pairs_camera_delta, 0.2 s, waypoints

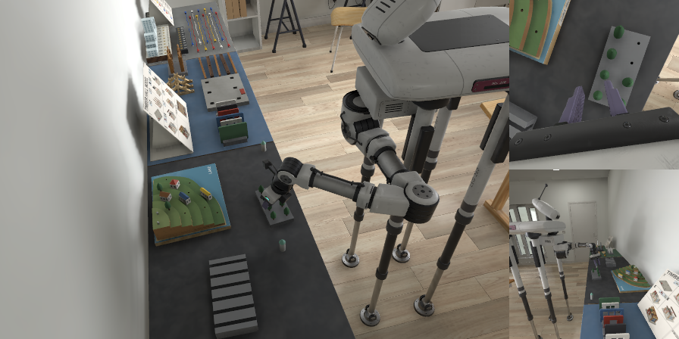R 52 112 1324, -24 48 84, 67 -54 50, 34. Base. Camera 1084, -8 -73 -68

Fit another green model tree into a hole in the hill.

position x=+18 y=+10 z=+3 rotation rx=+0.3 ry=+2.7 rz=+1.5 | base forward=+0 left=+0 turn_left=+0.0
